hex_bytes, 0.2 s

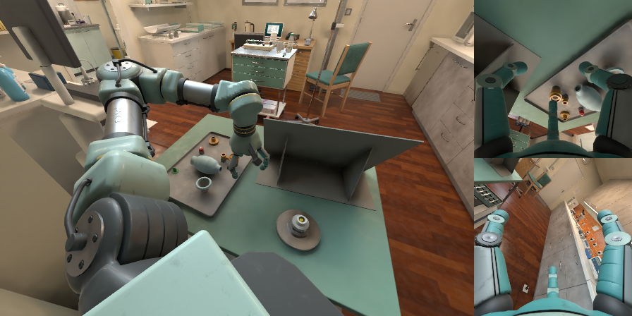R 530 312 -291, 41 7 91, 86 -37 -36, 142, tips 0 -82 147, 71 41 147, -71 41 147. L 30 420 431, 6 99 12, -66 13 -74, 92, tips 0 54 146, 46 -27 147, -47 -27 147. Base. Head 50 42. Camera 547, 0 67 74, 100 0 0

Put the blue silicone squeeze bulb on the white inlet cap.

8008008008008008000008008008008008008008008008005A485C7E18757F87125A1800800800800800800800800800800800800800800
